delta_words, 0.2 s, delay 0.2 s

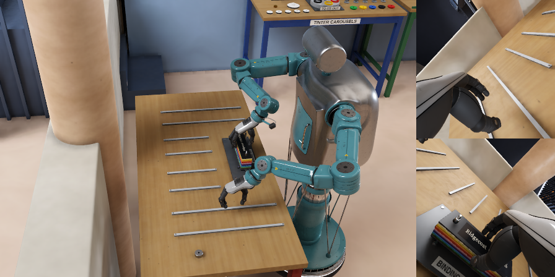R 185 1246 1580, 0 100 1, -99 0 -14, 50, tips 15 14 124, 21 79 125, 4 79 125. L 129 1248 1218, 0 100 0, 99 0 15, 51, tips 15 -13 125, 21 -79 125, 4 -80 126. Base. Camera 1333, 2 61 79, 100 -2 0

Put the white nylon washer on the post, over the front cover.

R left 2 up 17 away 5 open 1t500500500i500500500m500500500 L open 1t500500500m500500500
